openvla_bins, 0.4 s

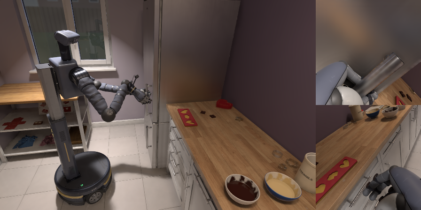R -69 -44 1448, 64 40 66, 46 49 -74, 64, tips 16 -12 123, 21 68 125, 4 68 125, -12 50 119, -25 51 105. L -77 -104 1705, 79 41 -46, -60 35 -72, 0, tips 15 -48 121, 22 -49 125, 5 -44 122, -11 -41 119, -27 -53 109. Base. Camera 764, 2 -89 -45

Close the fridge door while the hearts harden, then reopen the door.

128 128 128 128 128 128 171 128 128 128 128 128 128 128 128 128 128 128 128 128 128 128 128 128 128 128 128 128 0 128 128 128 128 128 128 128 128 128 128 128 128 128 128 128 128 128 128
